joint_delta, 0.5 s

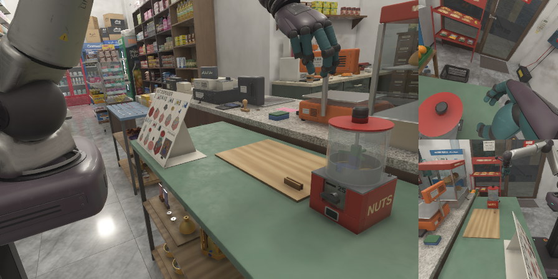R joints 42 38 59 79 111 -94 -46, 574 -173 357, 24 -9 -97, -36 -93 0, 42, tips 15 18 124, 23 75 126, 6 76 125, -10 40 66, -21 40 60. Torso joints 720. Base. Camera 128 -511 391, 45 84 -31, 87 -50 -7

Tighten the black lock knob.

R492555497451438562310502t500500500i500501500m500501500r500500499l500500500 B500500500
